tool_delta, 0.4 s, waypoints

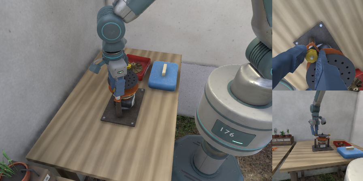R -75 452 488, -3 100 7, -42 -8 91, 25. Base. Camera 620, 0 69 72, 100 0 0

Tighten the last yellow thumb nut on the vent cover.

R501501499500501489509 B500500500
